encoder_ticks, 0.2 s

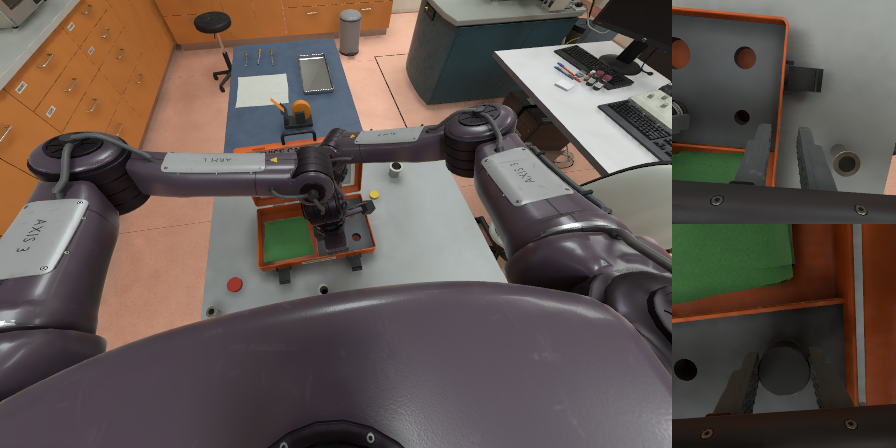R joints 78 15 -111 70 -57 2 57, 519 -42 836, 0 14 -99, 100 -2 0, 41. L joints 82 12 -101 105 -70 -13 92, 356 -64 937, 3 -18 -98, -100 -1 -3, 22. Torso joints 810. Base. Head -10 62. Camera 120 -12 1502, 46 -8 -88, -17 -98 0
2941,2222,788,2843,1400,2069,2699,41,2986,2182,904,3248,1253,1903,3095,22,810,0,0,2048,1934,2753

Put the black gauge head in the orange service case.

2942,2223,789,2845,1400,2068,2700,56,2986,2182,904,3248,1252,1903,3096,22,810,0,0,2048,1934,2753
